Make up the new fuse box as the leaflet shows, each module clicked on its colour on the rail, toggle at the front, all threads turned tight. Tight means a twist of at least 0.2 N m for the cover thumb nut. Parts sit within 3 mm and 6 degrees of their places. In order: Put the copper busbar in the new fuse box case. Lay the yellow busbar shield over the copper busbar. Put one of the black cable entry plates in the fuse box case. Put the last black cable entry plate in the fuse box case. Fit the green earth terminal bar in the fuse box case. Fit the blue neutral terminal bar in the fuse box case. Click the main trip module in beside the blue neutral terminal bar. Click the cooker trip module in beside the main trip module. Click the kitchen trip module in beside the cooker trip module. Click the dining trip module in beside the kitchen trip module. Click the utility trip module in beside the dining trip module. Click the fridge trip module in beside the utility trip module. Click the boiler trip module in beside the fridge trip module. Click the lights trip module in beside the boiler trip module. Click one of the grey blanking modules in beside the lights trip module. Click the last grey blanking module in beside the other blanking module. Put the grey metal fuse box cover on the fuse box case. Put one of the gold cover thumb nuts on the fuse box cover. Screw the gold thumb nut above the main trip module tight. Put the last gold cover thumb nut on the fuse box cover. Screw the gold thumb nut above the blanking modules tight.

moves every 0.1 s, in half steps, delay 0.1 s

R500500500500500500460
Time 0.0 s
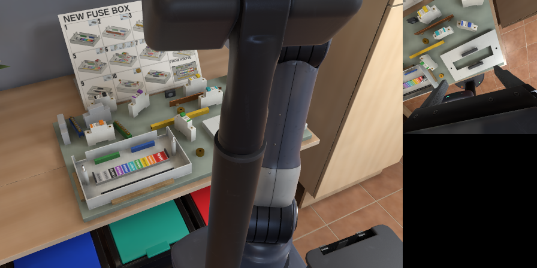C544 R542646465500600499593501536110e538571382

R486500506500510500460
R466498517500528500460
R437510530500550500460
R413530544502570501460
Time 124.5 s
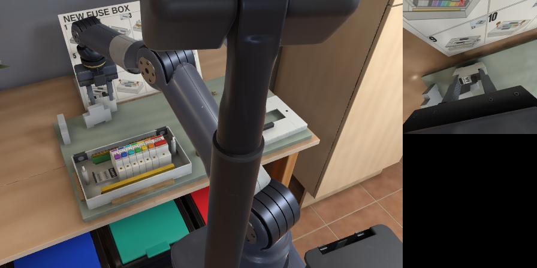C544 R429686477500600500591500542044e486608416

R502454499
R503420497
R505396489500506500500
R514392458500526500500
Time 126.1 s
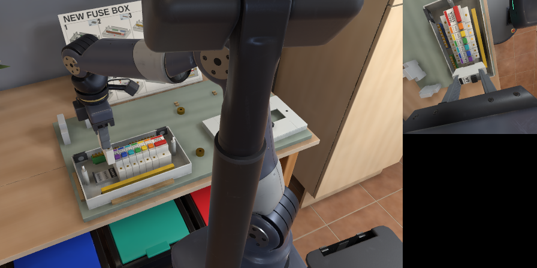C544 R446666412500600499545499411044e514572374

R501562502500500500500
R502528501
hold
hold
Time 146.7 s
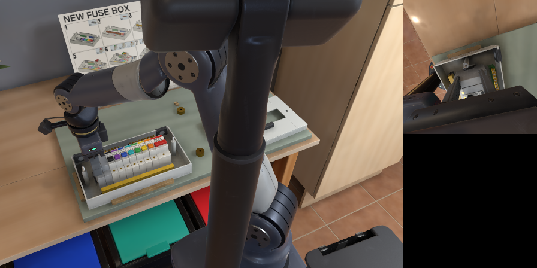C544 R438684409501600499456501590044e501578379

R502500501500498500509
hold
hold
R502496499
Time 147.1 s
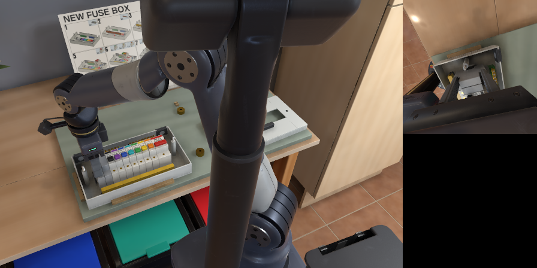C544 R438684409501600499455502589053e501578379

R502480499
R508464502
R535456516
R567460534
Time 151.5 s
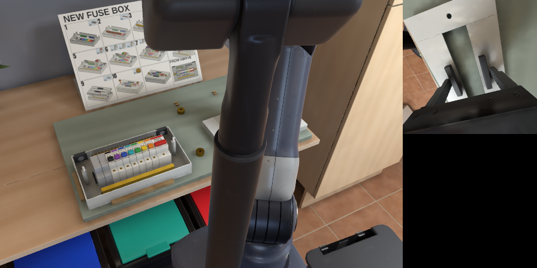C544 R546692464500600500452500588089e540578400

R500500500500500500490
R500500500500500500490
R500500500500500500490
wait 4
R495472496
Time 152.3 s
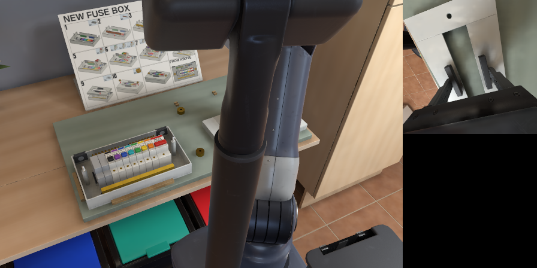C544 R546692464500600499452500588085e540578401

R484444491
R455424475
R426420460
R404424450500502500500
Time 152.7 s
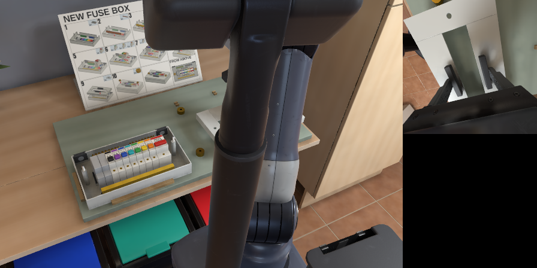C544 R539680460500600499452501588085e538574393

R395436445
R390448441
R386458440
R384466440499502502500
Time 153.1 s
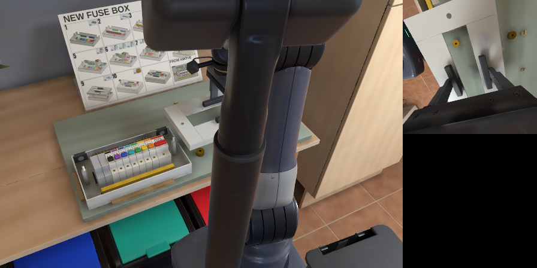C544 R516668449501600500453501588085e534570377

R383472437
R381480437
R380486439
R380496439499502502500
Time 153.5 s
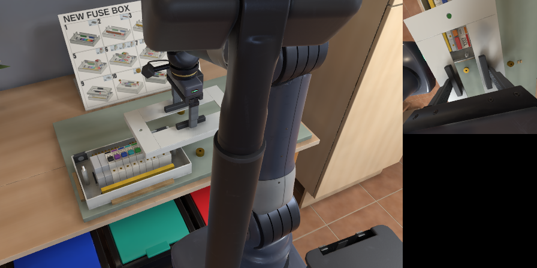C544 R491663435501600500454501589085e532569370

R382506439
R387524443
R400540449498500501500
R435548467
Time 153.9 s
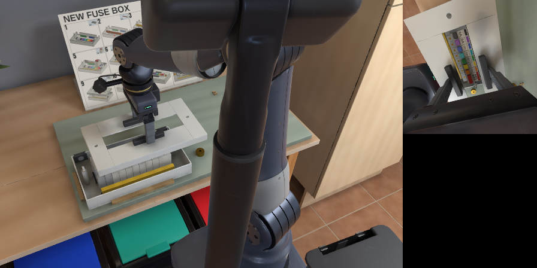C544 R466666423501600500455501589085e525570372

R470546483
R491528493
hold
hold
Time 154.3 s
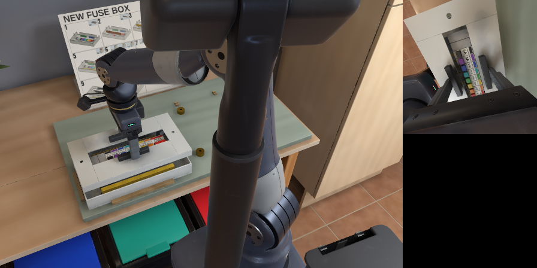C544 R459674419501600499455501589085e517572376

hold
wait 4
R502506501
R500514500
R500512500
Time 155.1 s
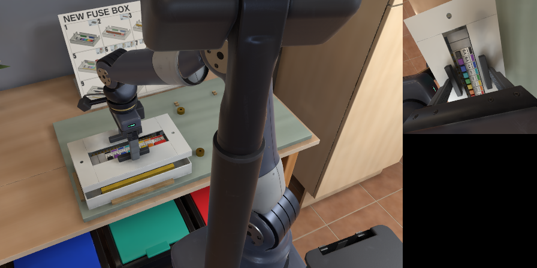C544 R459676419501600499455501589085e517572376

R502506501
R502504499
R502504499
R502506499
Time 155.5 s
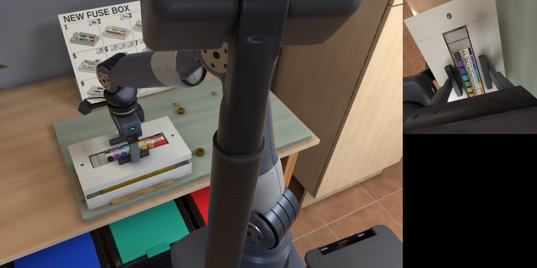C544 R459678419501600499455501589085e515573377

R502506499
R502504499
hold
R502496501
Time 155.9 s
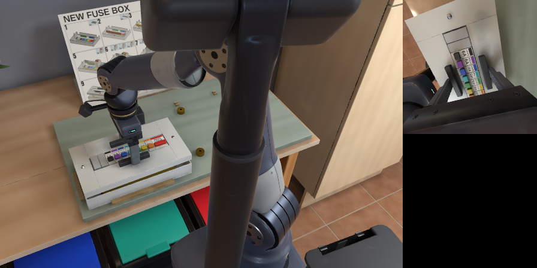C544 R459679419501600499455501589085e515573378

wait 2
R502504501
R502512501
R502514501
R502512501
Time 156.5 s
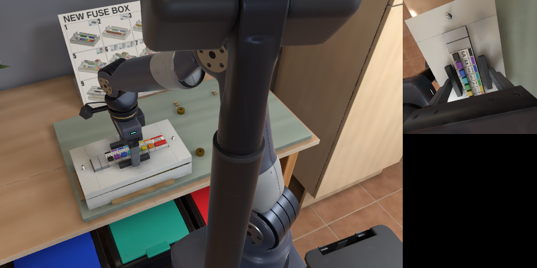C544 R459682419501600499455501589085e514573378

hold
hold
R502502501
R502502501501500498510
R502500501500500500508
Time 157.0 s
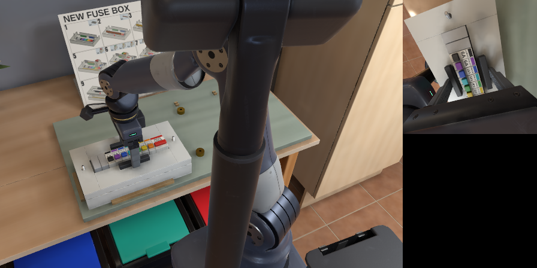C544 R459682419500600499455501590086e514573379

hold
R504498499
R504496499
R502480499
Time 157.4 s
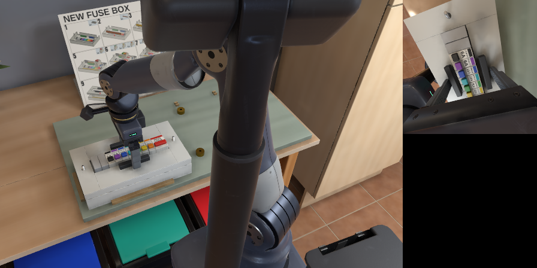C544 R459682419500600499456501590093e514573379

R508464502
R542462514500496500500
R582470528500490500500
R608484537501488498500
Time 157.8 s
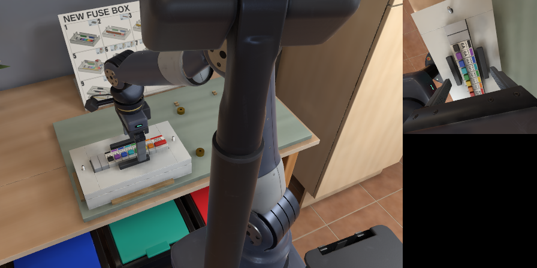C544 R465676422500600499453501589093e518572376

R618500540501488498460
R618516540501488498460
R618530540501488498460
R606548537501488498460
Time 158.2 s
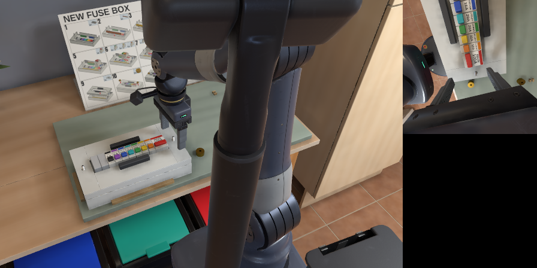C544 R489677430500600499446501584074e528570373

R587562531501490498500
R553562519
R521550506502498501500
R506530502
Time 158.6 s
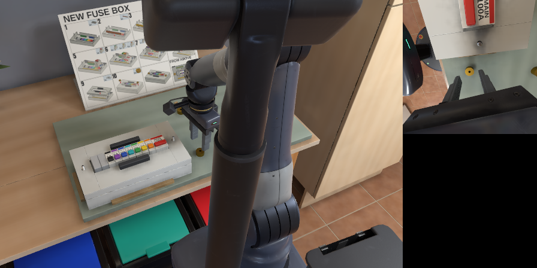C544 R505689435500600499441501581038e529571379

R502510501
hold
hold
hold
hold
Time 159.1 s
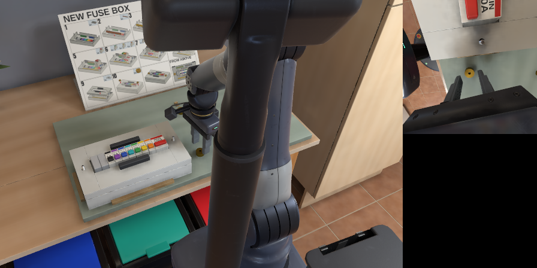C544 R505692435500600500441500581038e528571382

R500514500
R501528498
R501528498
R500518500500498500500
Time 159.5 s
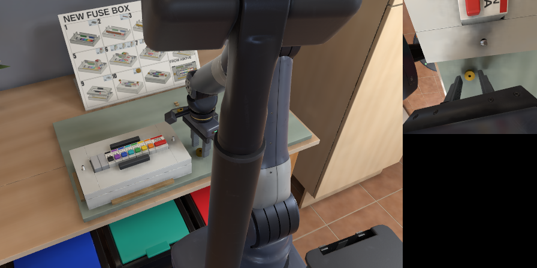C544 R505695435500600500441500581038e527572384

R500510500
hold
hold
R502498501500500500462
hold
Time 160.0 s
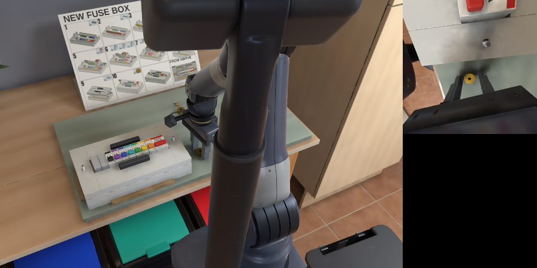C544 R505697435500600500440500580038e526573386

hold
R501500498
hold
hold
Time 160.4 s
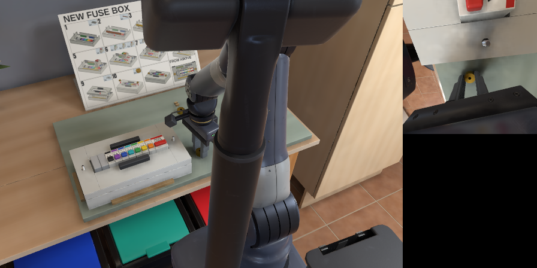C544 R505697435500600500440500580023e526573386

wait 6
R499476498
R494448498500498500500
R476420497500490500500
R454406493500478500500
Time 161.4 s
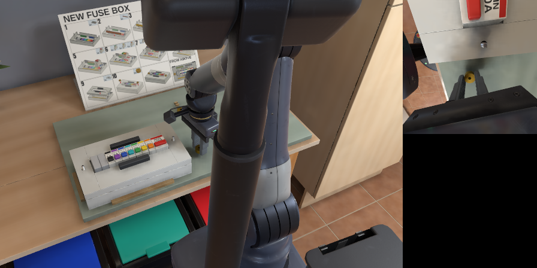C544 R504694435500600500440500580023e528572382

R432412491500466500500
R420434489498460499500
R440478493498470499500
R468514497499484502500
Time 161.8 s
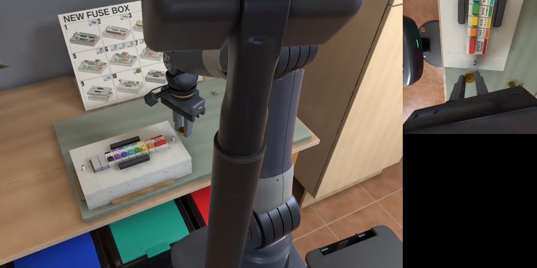C544 R493675434501600500426500567023e529570374

R490518499499494502500
hold
R500500500
hold
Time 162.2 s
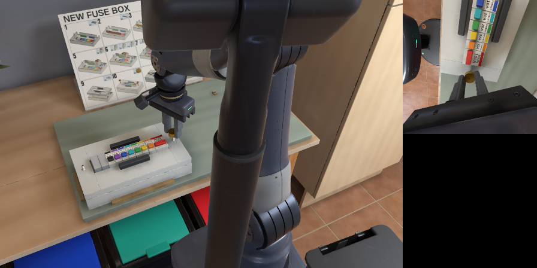C544 R486676433501600499419501558023e526570376

R502500501
R502504501
R502510501
R501510498
R501506498
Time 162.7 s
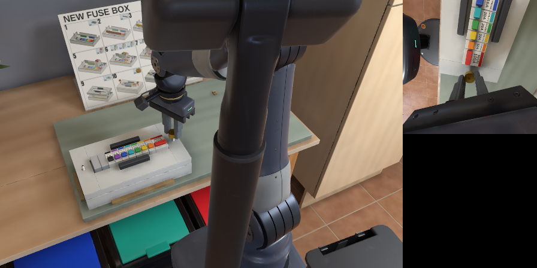C544 R486677433501600499419501558023e526571376

R502504499
R504502499
R504502501
R501502502
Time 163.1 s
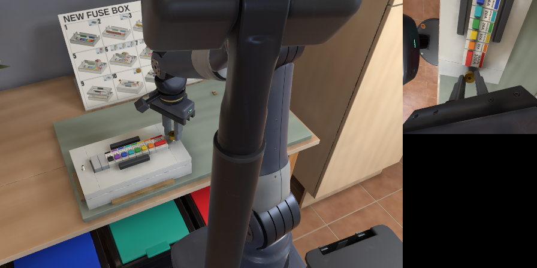C544 R486679433501600499419501558023e526571377

R499500502
R498500501
R500504500
R500508500
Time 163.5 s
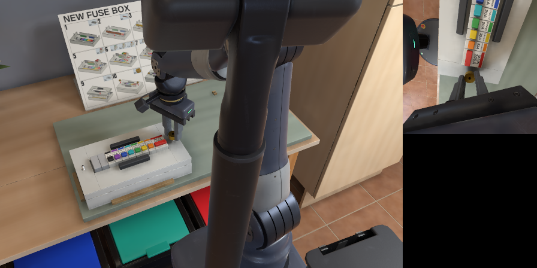C544 R486679433501600499419501558023e525571377

hold
hold
hold
R500506500
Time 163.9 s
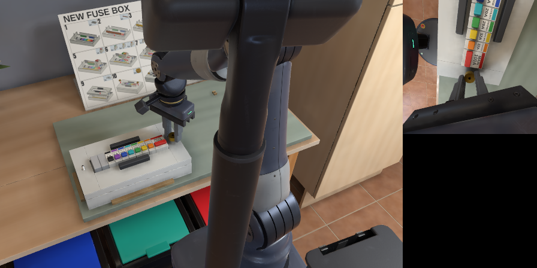C544 R486680433501600499419501558023e525571378

R500512500500506500500
R500508500500536500500
R500506500502568501500
R500506500502582501500
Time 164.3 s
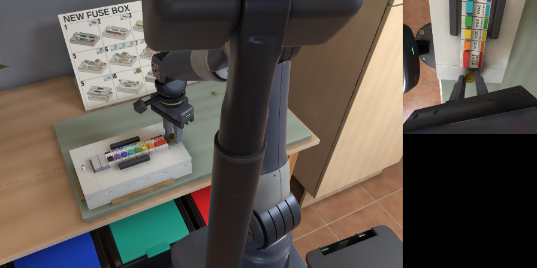C544 R486681433501600499426501567023e525571379

R500506500499588502500
R500504500499588502500
R499504502500582500500
R499504502500550500500
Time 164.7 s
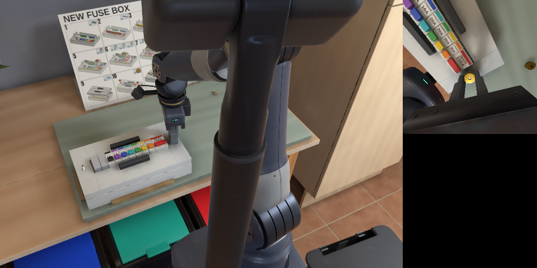C544 R486681433501600499487501599023e525571378

hold
R499504502502504501500
hold
hold
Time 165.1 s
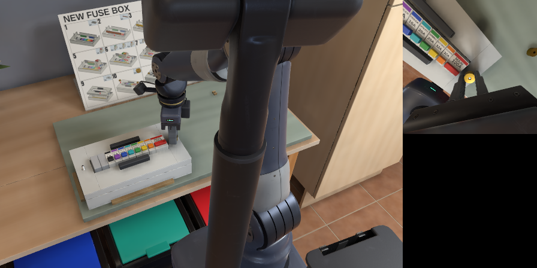C544 R486681433501600499502501600023e525571378

hold
R498504499500500500510
R498504499500500500506
R500504500
hold
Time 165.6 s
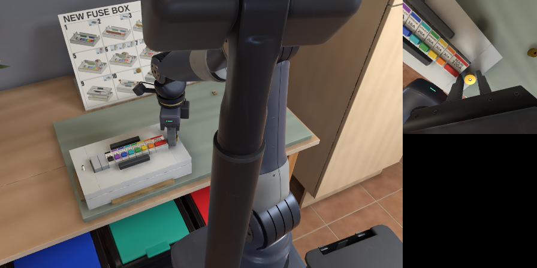C544 R486682433501600499502501600032e524571379

R502496501
R502484501
R502474499
R502478499
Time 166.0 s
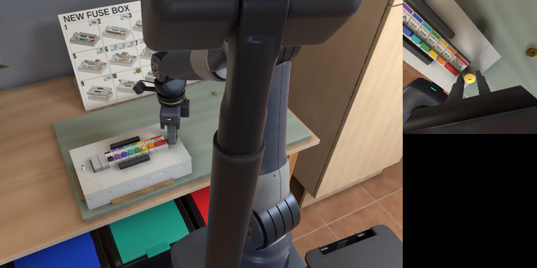C544 R486680433501600499502501600029e525571378

R500492500500500500482
R500500500
hold
hold
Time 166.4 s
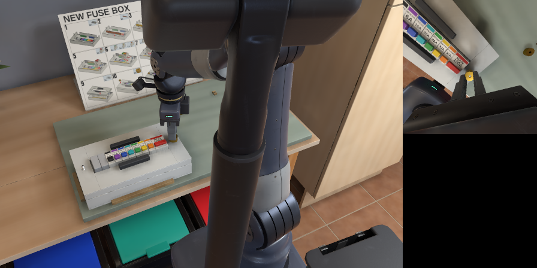C544 R486678433501600499502501600013e526571377

hold
R502506501
R502514501500508500500
R502510501500546500500
R502508499500588500500
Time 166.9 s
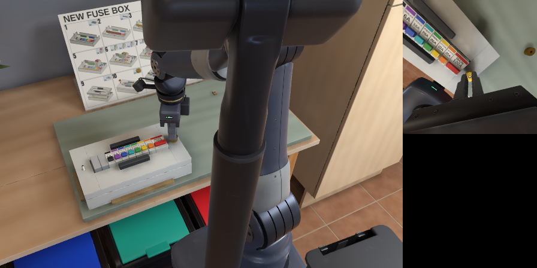C544 R486679433501600499505501600011e525571377

R502508499500610500500
R500508500500612500500
R500508500500612500500
R500508500500612500500
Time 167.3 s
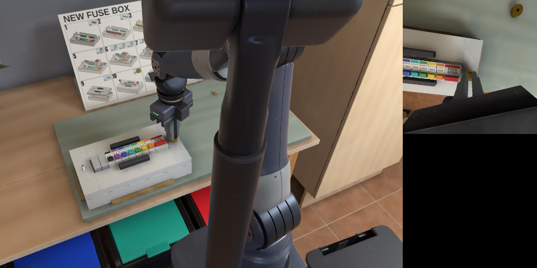C544 R486679433500600499570500571011e525571377

R500508500500612500500
R502508501500614500500
R502508501500612500500
R502508501500614500500
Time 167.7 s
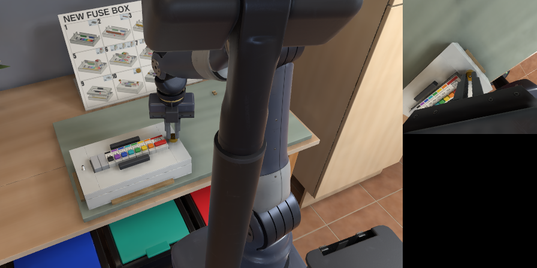C544 R486679433500600499600500506011e526571377

R502508501500612500500
R500508500500614500500
R501508498500614500500
R501508498500612500500
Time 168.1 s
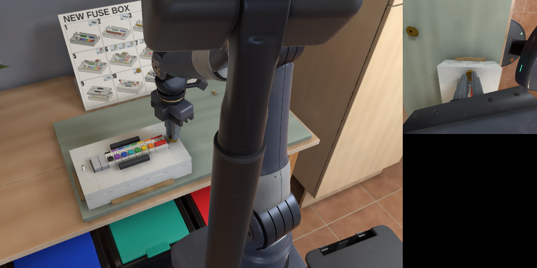C544 R486679433500600499563499423011e526571377

R501508498500614500500
R501508498500614500500
R501508498500614500500
R501508498500604500500
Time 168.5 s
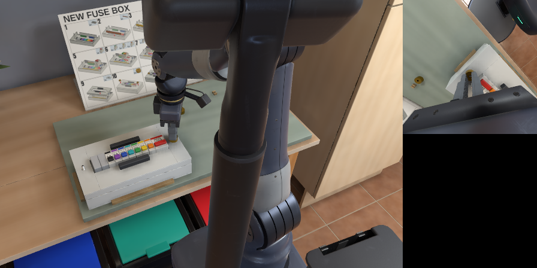C544 R486679433500600499484499401011e526571377

R500508500500566500500
hold
hold
hold
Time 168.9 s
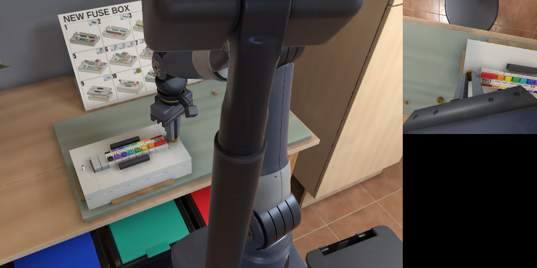C544 R486679433500600499439499421011e526571377

R500502500
R500496500500492500500
R500496500500452500500
R500496500500408500500
R500498500500388500500
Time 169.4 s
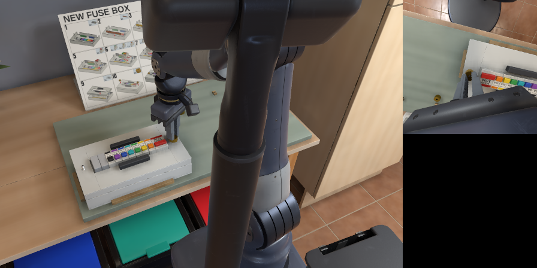C544 R486679433500600499452499412011e526571377

R502498501500384500500
R502500501500384500500
R502500499500384500500
R502500499498384499500
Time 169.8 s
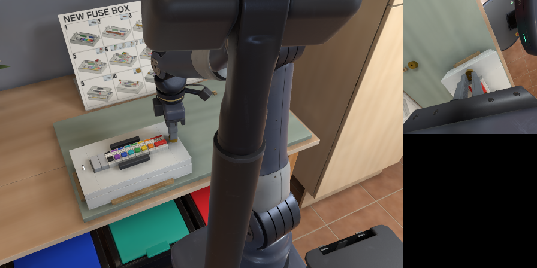C544 R486678433500600500534499406011e526571377

R502500501498384499500
R500500500500384500500
R500500500500384500500
R502498499500384500500
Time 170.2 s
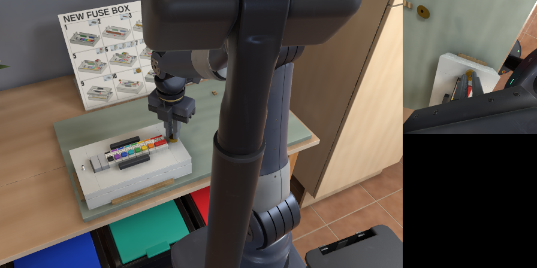C544 R486678433501600499594499466011e526571377

R502498501498384499500
R502500501498384499500
R500500500500384500500
R502500499500384500500
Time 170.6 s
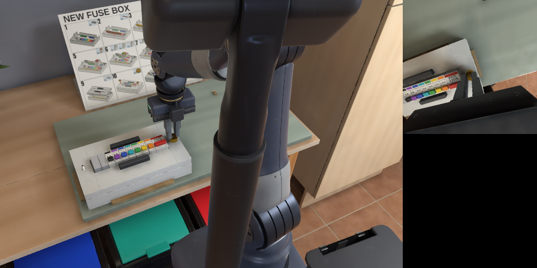C544 R486678433501600499591500540011e526571377

R502500499500384500500
R502500501498384499500
R500498500498384499500
R500500500500382500500
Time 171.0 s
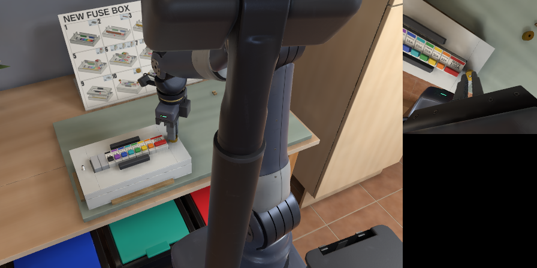C544 R486678433501600499517501599011e526571377

R502500499500384500500
R502500499500384500500
R502498501500384500500
R502498501500384500500
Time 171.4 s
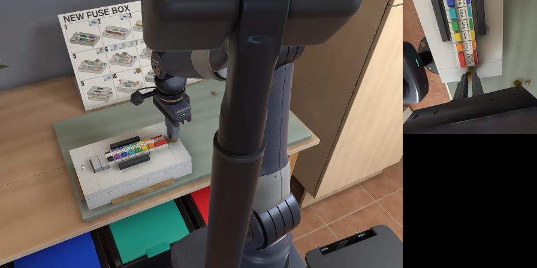C544 R486678433501600499435501576011e526571377

R500500500500386500500
R500500500498384499500
R502500501498392499500
R502506501500432500500
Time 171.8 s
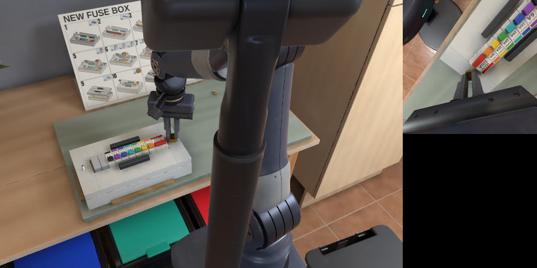C544 R486678433501600500400501510011e526571377

R502514499500484500500
R501510498500544500500
R502510499500592500500
R502510499500614500500
